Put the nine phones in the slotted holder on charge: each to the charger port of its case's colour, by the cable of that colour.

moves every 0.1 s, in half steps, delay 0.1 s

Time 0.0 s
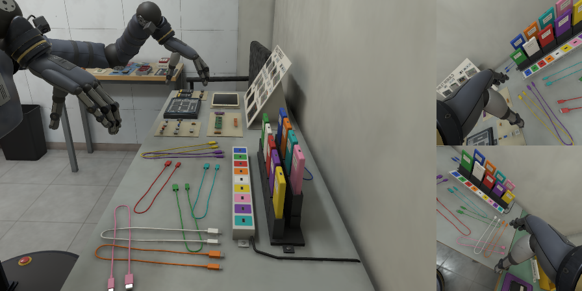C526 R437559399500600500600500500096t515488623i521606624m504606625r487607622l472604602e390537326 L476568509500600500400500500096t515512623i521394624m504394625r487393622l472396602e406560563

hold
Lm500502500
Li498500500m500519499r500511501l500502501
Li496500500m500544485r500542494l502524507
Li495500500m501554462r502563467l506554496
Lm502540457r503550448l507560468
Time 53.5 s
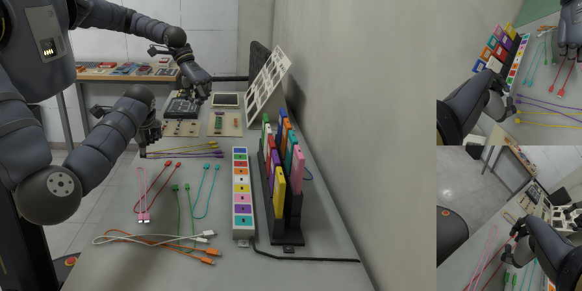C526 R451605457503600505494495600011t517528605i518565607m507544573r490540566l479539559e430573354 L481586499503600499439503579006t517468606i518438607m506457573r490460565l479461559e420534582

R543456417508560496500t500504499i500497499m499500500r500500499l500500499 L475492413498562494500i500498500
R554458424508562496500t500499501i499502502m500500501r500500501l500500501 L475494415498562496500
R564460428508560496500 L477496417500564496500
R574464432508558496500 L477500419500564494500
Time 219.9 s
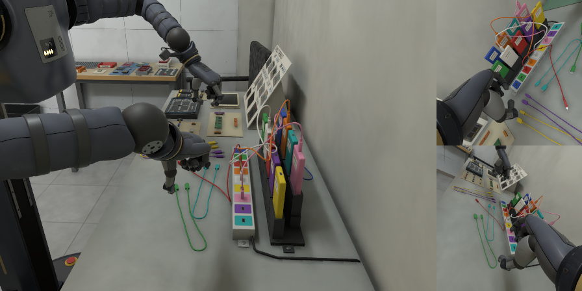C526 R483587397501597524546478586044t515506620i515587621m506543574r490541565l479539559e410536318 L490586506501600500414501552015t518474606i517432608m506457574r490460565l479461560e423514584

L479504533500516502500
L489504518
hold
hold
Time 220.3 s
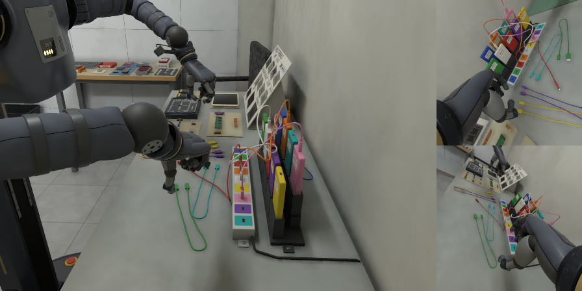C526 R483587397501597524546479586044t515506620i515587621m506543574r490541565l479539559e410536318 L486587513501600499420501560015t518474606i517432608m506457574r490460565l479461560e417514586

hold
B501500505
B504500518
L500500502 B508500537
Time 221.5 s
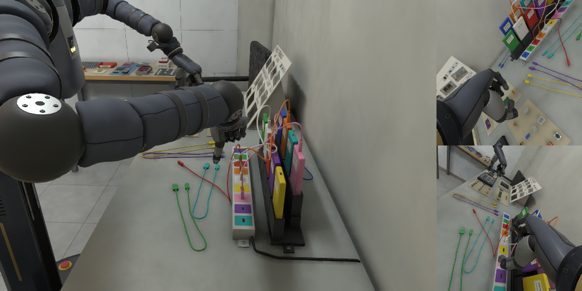C526 R502587429494597523520479596044t515506620i515587621m506543574r490541565l479539559e453537333 L474587541500600500407500537015t518474606i517432608m506457574r490460565l479461560e389514594

hold
hold
hold
R492500517500490498500t500502497i501495493
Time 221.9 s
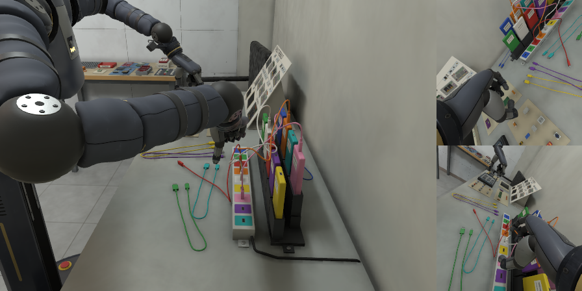C526 R502587428494597523521478595044t515506620i515587621m506543574r490541565l479539559e452537333 L475587541500600500407500537015t518474606i517432608m506457574r490460565l479461560e389514593

R480500534503476495500t501511488i502488487
R472502549506462491500t501512487
R470502557509452490500t501510490i501491494
R467502560509442488500t501508496i501491498
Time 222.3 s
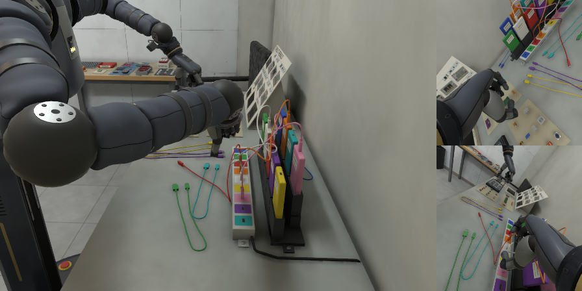C526 R498587436494597525500475597026t516518608i517575608m506543574r490541565l479539559e458543339 L475587540500600500407500537015t518474606i517432608m506457574r490460565l479461560e390514593

R468502558510436486500t501511499i501488500
R471502555510434486500i501495500
R471504553510436486500i501495500
R472506551510436484500t500503500i500499500e547522571
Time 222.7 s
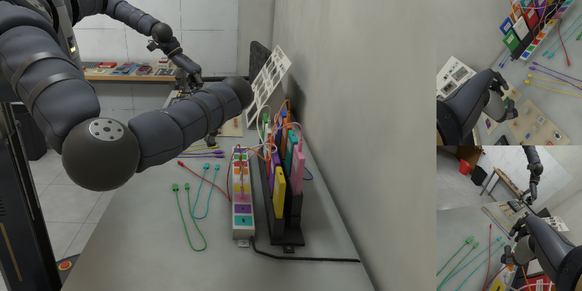C526 R491587448491596528454471584010t517529606i518565608m506543574r490541565l479539559e467551353 L475587541500600500407500537015t518474606i517432608m506457574r490460565l479461560e389514593

R472510549510434484500t500498499i501494498m500500499e546516575
R476512548510434486500t500498500i500498500m500500501
R476514548510434486500t500501500i500499500m500500501
R477516546510436486500t501509497i501494497m500500499r500500499l500500499
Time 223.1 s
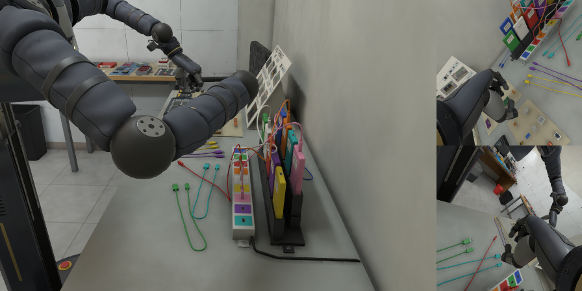C526 R485590459488594530418473550008t517528606i518561607m506543574r490541565l479539559e476555370 L475587541500600500407500537015t518474606i517432608m506457574r490460565l479461560e389514593

R475520545510436486500t501502500i500501500m500501500r500499501l500500501
R475522545510434484500t500503499i500497499m500500499r500499500l500500499
R475524545510434484500t500498502i499504502m500500501r500500501l500500501
R474526547510436486500e520492589
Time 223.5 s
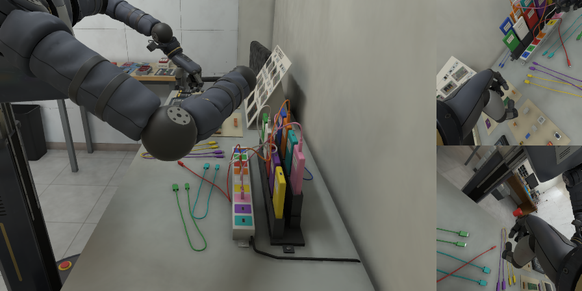C526 R480594469483594531402481503002t518534605i518559606m507543574r490540565l478539559e482556388 L475587541500600500407500537015t518474606i517432608m506457574r490460565l479461560e389514593

R474530549510436486500
R473538551510436484500e511484591
R471544553510438484500e507480590
R475550545507448487500e500488580
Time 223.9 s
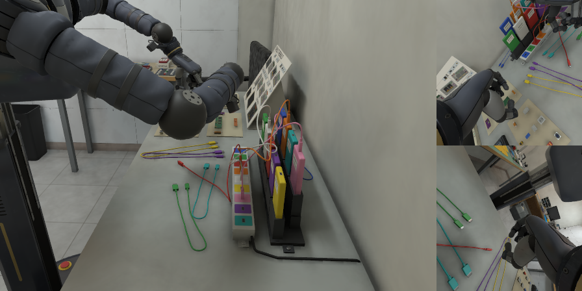C526 R474601479479594528410493457005t518532606i518562608m507543574r490540566l478539560e484553408 L475587541500600500407500537015t518474606i517432608m506457574r490460565l479461560e390514593

R479556538504462491500
R486552525503480495500
R490544514
R496532507
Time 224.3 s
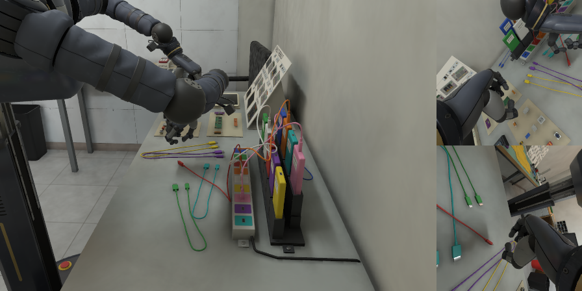C526 R470612487478594526423499437005t518532606i518562608m507543574r490540566l478539560e482555418 L475587541500600500407500537015t518474606i517432608m506457574r490460565l479461560e389514593

R497518503
R500508502
R500502500
hold
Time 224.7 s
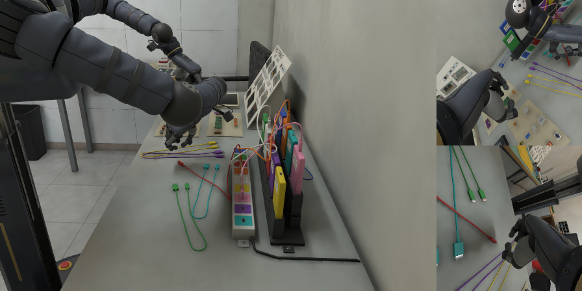C526 R470616487478594526422500437005t518532606i518562608m507543574r490540566l478539560e481556419 L475587541500600500407500537015t518474606i517432608m506457574r490460565l479461560e389514593

hold
hold
R498514500500498500500
R498530501500494500500
R498546501500494500500
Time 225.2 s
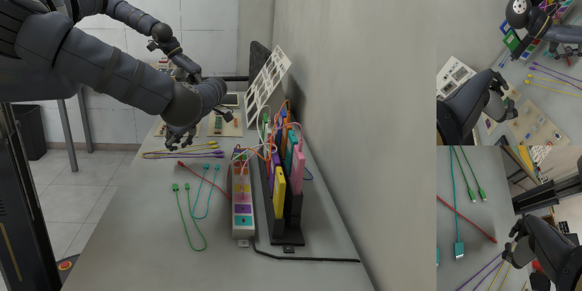C526 R469618487478594526423500436005t518532606i518562608m507543574r490540566l478539560e480557420 L475587541500600500407500537015t518474606i517432608m506457574r490460565l479461560e389514593

R498552501500494500500
R498548500
R500536500
R498526500
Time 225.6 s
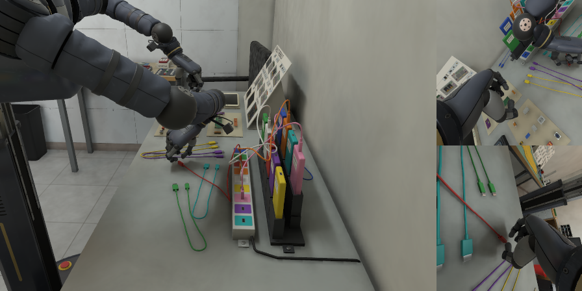C526 R469628488477594525425500434005t518532606i518562608m507543574r490540566l478539560e476560423 L475587541500600500407500537015t518474606i517432608m506457574r490460565l479461560e389514593

R500516500
hold
hold
hold
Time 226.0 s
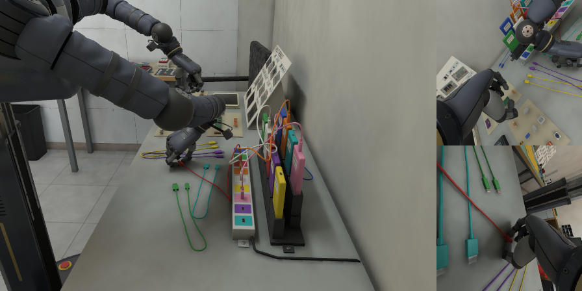C526 R469631488477594525425500434005t518533606i518562607m507543574r490540566l478539560e476561424 L475587541500600500407500537015t518474606i517432608m506457574r490460565l479461560e389514593

Rt500504501i501496501 Lt500502500i500498500
Rt500505500
R500504498i500496500
Ri500495501
hold
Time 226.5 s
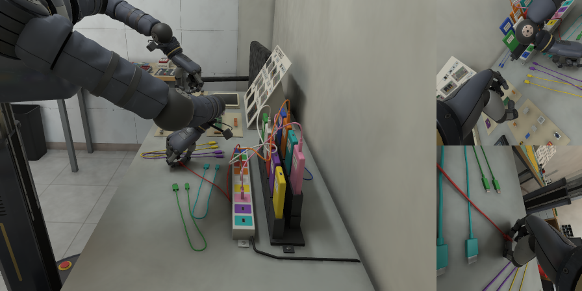C526 R469631487477594525425500434000t518537606i518558607m507543574r490540566l478539560e476561424 L475587541500600500407500537017t517476606i517430608m506456574r490460565l479461560e389514593

Rt500496500i500501500
Rt501504497i501496497m500500498r500500499l501500498
Rt501511492i502490493m500500497r500500497l501500497
R502502500t502517490i503484491m500500497 L500500498
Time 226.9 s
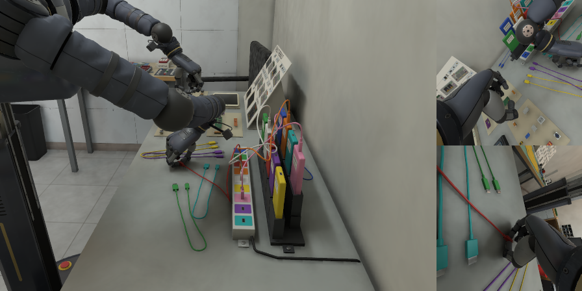C526 R469631487477594525425500434000t518537605i519556606m507543573r490540565l479539559e476561424 L475587541500600500407500537018t517476606i517430608m506456574r490460565l479461560e389514593

R500494500m500500497r500500497l501500497 L501496486502504499500
R500486500m500500497r500500497 L502494474503510497500
R502476500t502515491i503486491m500500497l501500498 L503492460505518495500
R502468500500502500500t501510494i502490494m500500497r500500497l500500498e514484491 L503490451507522496500
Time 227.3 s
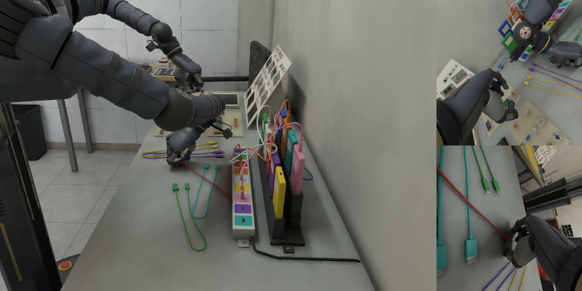C526 R469629488477594525425500434000t518537606i519555607m507544569r490540562l479539556e477560423 L475586537502600501409501542018t517476606i517430608m506456574r490460565l479461560e392514593

R502462499499508504500t501507496i501493496m500500497l500500498 L505490446510528494500
R502460499496516509500m500500497r500501497l500500498 L505488446512530493500
R504462499492526519500m500500497r500501497l500501498 L504490448512532491500
R507466497488538526500 L504490450512534491500
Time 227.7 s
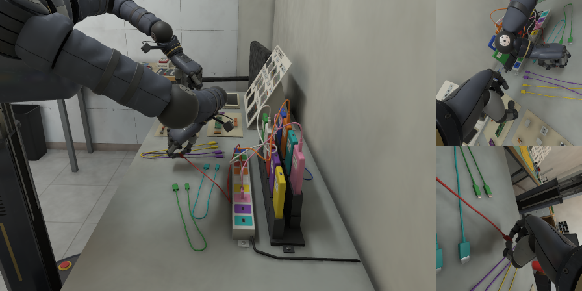C526 R469621487475593525420495440000t518537606i519555607m507544565r490540558l479539553e479558421 L476584526508599508420501559018t517476606i517430608m506456574r490460565l479461560e401513592

R509472496486548532500t501508496m500501498r500501498l500501499 L501490451512534493500
R512472495485552536500t500507496l500501499 L503490453512534493500e541484491
R512474493483554535500t501508496m500501499r500502499 L503492453510534492500e544484486
R514476493483554535500t500507496l500501499 L502492455511534490500e540488487
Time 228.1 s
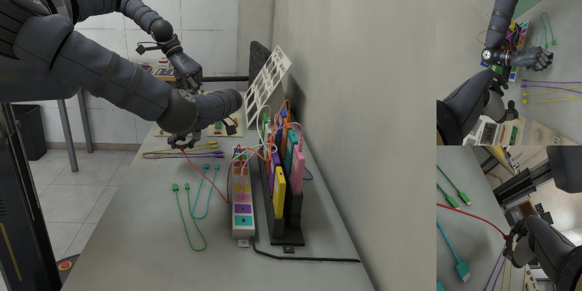C526 R471614487462589527409470473000t518537606i519555607m507545563r490542556l478541551e478561416 L477582516517598514437500578018t517476606i517430608m506456574r490460565l479461560e410510590

R514478495483554535500 L500492457512534491500e541490485
R514480493483554535500 L502492457512534493500e543488483
R514482491485556536500 L502492457512532493500e543480483
R517484490485556536500t501507496 L504492458512532491500e544482480
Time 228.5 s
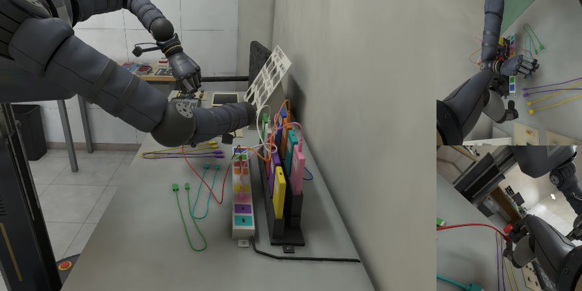C526 R474609486452581533417446514000t517537606i519555607m507545563r490543556l478542551e476566405 L478580507527595517458495591018t517476606i517430608m506456574r490460565l479461560e420508586

R517484490483554535500t501509495i502492495 L502492457512534491500
R514484491483554535500t501511494i502490494e477520433 L501492459512534493500
R514486491485554536500t501507496i501493496e474518428 L501492459512534493500
R517488490485554536500t501508496 L502492457510534492500
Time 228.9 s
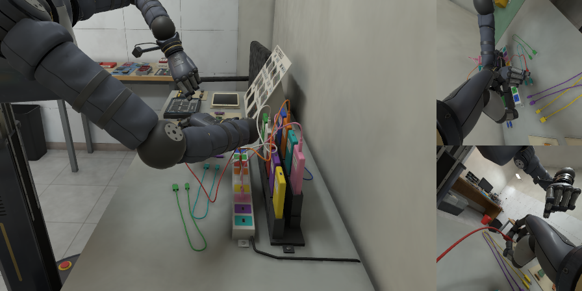C526 R477606484448573544447431550000t517537606i520555607m507545563r490543556l478542551e471570391 L479578498537591518481488598018t517476606i517430608m506456574r490460565l479461560e429503581

R517486488483556535500t501509495i501491495 L502494455510534492500
R517484488483556535500t502512493i502489493 L504494456512534491500
R517486488483554535500t502510495i502491494 L507496454512532491500
R519486488485554536500t502511494i501489493e467500433 L509498453512532493500
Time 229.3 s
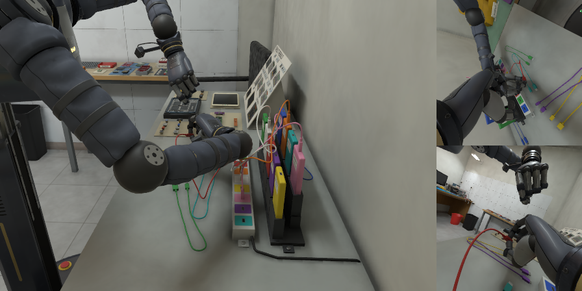C526 R481602482450566557490431571000t518537606i521555607m507545563r490543556l478542551e463573376 L480577489547587515505480598018t517476606i517430608m506456574r490460565l479461560e438500574

R521486489485556536500t501509495i499491494e471492433 L512502449510532492500
R523486489483554535500t501507496i500493495 L516508450510532492500
R521484489486548532500t502510494i502491494 L517512455510526494500
R521484491488540526500t502509495i502492495 L517514463507520496500e535490457
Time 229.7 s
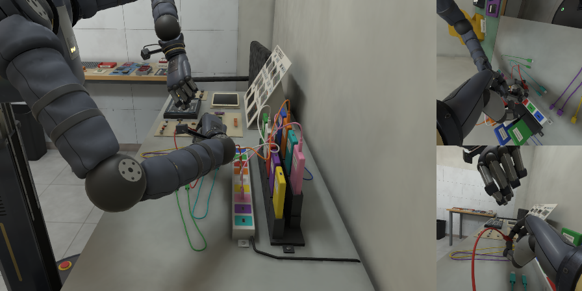C526 R486599480458561568536443574000t518537606i519555607m507545563r490543556l478542551e458570363 L483578478555583510526472592018t517476606i517430608m506456574r490460565l479461560e448497563

R516488492492530519500t501507496i501494496 L515512473505516497500e527498465
R514490495495522511500 L512510482503510497500e518502477
R507494497497512505500
L500502498
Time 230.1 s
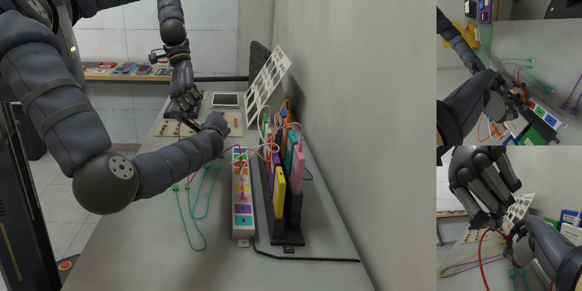C526 R489597479465560572557452567000t518537606i519555607m507545563r490543556l478542551e459566358 L486580473558581508534468588018t517476606i517430608m506456574r490460565l479461560e452497558

hold
hold
hold
hold
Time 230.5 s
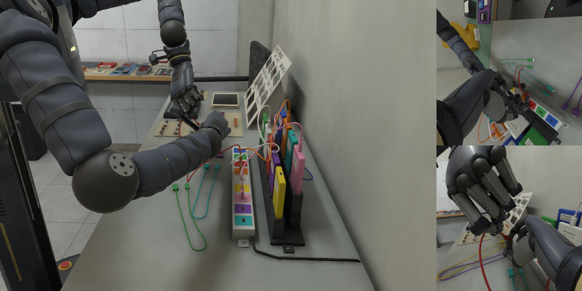C526 R489596479465560572557453567000t518537606i519555607m507545563r490543556l478542551e459565358 L486580473558581508534468588018t517476606i517430608m506456574r490460565l479461560e452497558

L503514503501502496500t500496500i500504500
L504530507500504492500t500495500i500505500
L505542512500502490500i501505500
L503546513500502492500i501505500
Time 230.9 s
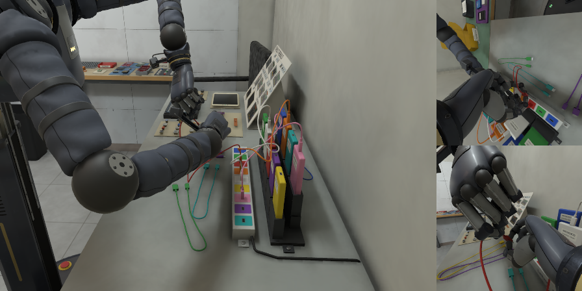C526 R489596478465560572557453567000t518537606i519555607m507545563r490543556l478542551e459566358 L487584473561579507534466588012t517472606i517434608m506456574r490460565l479461560e452502559

L504538511t500499500
R500500500 L502526509t500498500
L501514506500500498500t500497500
Lt500499499i500502499
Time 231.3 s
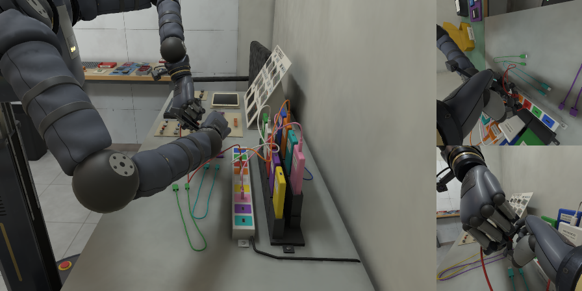C526 R490597479465560572557453567000t518537606i519555607m507545563r490543556l478542551e459566358 L488591476563577506534465588007t517470606i518438608m506456574r490460565l479461560e452507561

Lt501494497i501508497m500500498r500500499l500500498
Lt500499499i500502499m499500500r500500501l499500500
Lt500499501i500501501m500500501l500500501
Lt500498502i500503502m500500501l500500501
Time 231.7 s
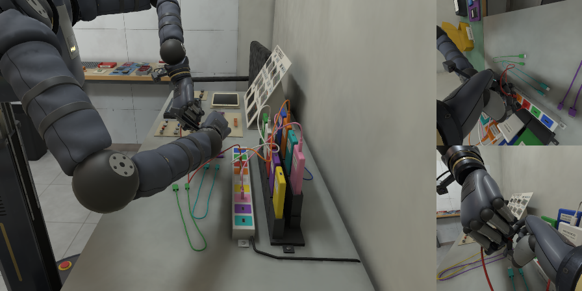C526 R490597479465560572557453567000t518537606i519555607m507545563r490543556l478542551e459566358 L488591476563577506533465588002t518466605i519442606m506457573r491460566l478461559e452507561

Lt500497501i500504501
Lt500496500i501505500
Lt500496500i501504500
Lt500500499i500502499
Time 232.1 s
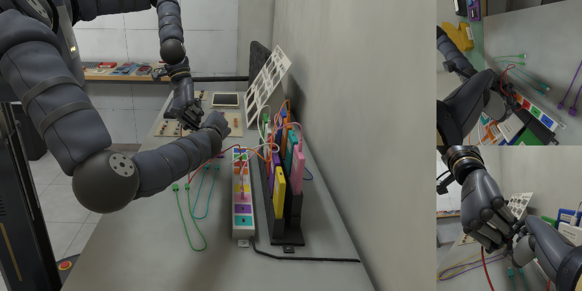C526 R490597479465560572557453567000t518537606i519555607m507545563r490543556l478542551e459566358 L488591476563577506533465588000t518464607i519446608m506457574r490460566l478461560e452507561

Lt501490494i502510493m500500498r500500498l500500498
Lt503481487i504519486m500500497r500500497l501500497
Lt503476483i505522482m500500497
Lm500500497r500500497l501499497
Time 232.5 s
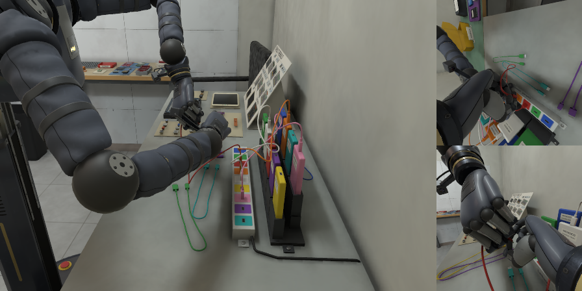C526 R490597479465560572557453567000t518537606i519555607m507545563r490543556l478542551e459566358 L488591476563577506533465588000t518462606i519447608m506457572r491460564l479461557e452507561

Lm500500497r499500497
Li505523481m500500497l500500498
Lt504476483m500500497r500500497l500500498
Lm500500497l500500498
